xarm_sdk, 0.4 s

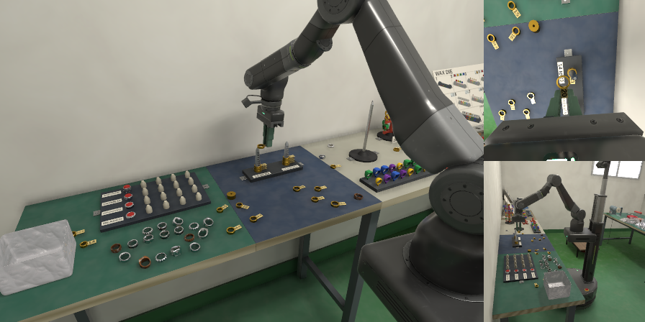R 645 172 937, -1 8 -100, 99 11 0, 13. Base. Camera -235 500 1358, 86 -23 -47, -27 -96 -3
arm.set_servo_cartesian([644.7, 171.8, 936.6, -179.8, -4.9, 96.2])
arm.set_gripper_position(99)
base.move(0.0, 0.0, 0.0)

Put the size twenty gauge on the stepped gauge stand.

arm.set_servo_cartesian([667.2, 175.8, 935.2, -180.1, -5.2, 96.9])
arm.set_gripper_position(0)
base.move(0.0, 0.2, 0.0)
